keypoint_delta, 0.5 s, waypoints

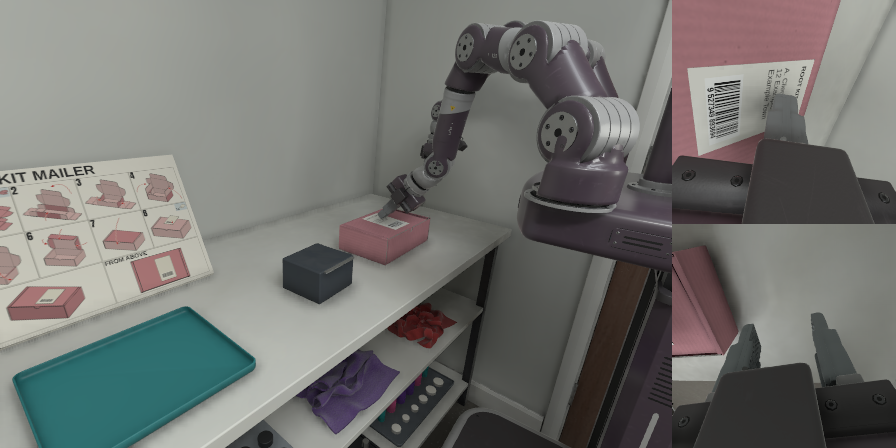R 320 272 1205, -11 99 -9, 62 14 77, 50. L 152 329 1024, -52 75 42, -58 -66 47, 0. Base. Camera 423, 1 34 94, 100 -4 0

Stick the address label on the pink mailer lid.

R500500499 L478507518497498503502504498 B500500500
